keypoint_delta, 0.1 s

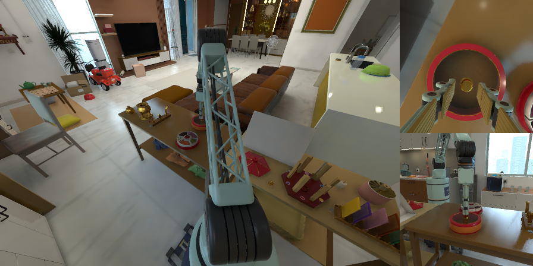R 20 680 1073, 0 100 0, -28 0 -96, 48. Base. Camera 796, 0 64 76, 100 0 0

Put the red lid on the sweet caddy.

R500519500500499500500499500
